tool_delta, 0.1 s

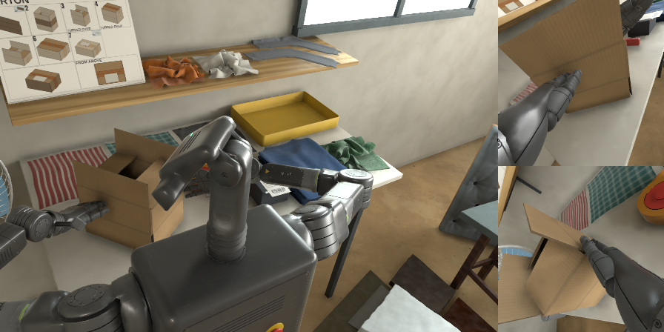R -123 827 963, -79 16 -59, -46 48 75, 28, tips 56 104 75, 27 144 96, 5 150 106, -18 145 97, -39 122 85. L -341 875 793, 26 96 12, -11 16 -98, 29, tips 55 -104 74, 27 -144 97, 4 -153 102, -18 -145 97, -40 -123 85. Base. Camera 1805, 6 60 80, 99 -10 0

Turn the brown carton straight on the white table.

R492486507494503501501t500500500i500501498m499504494r500500500l500500500 L491492499498501507501t500500500i501500500m500499497r500501501l500500500 B500500500
